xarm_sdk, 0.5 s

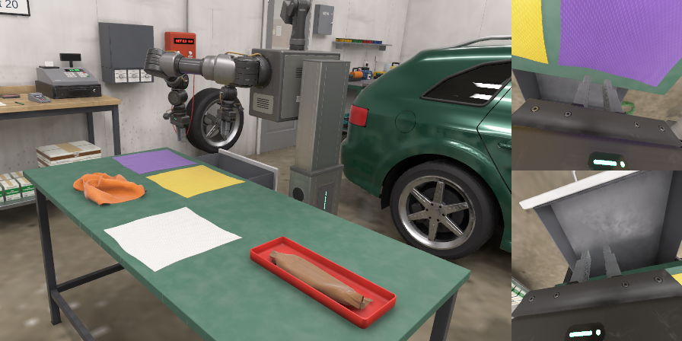R 549 -25 906, 0 9 -100, -100 0 0, 25. L 543 246 906, 0 -8 -100, 100 0 0, 23. Base. Camera -1113 1263 1389, 70 -64 -31, -66 -75 5
right.set_servo_cartesian([548.7, -25.1, 906.0, 179.8, 5.2, -89.8])
right.set_gripper_position(191)
left.set_servo_cartesian([543.0, 246.0, 905.6, 180.0, 4.8, 90.2])
left.set_gripper_position(180)
base.move(0.0, 0.0, 0.0)

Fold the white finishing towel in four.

right.set_servo_cartesian([548.4, -24.0, 905.8, 179.8, 5.2, -89.8])
left.set_servo_cartesian([542.7, 247.1, 905.3, 180.0, 4.8, 90.2])
base.move(0.0, 0.0, 6.0)
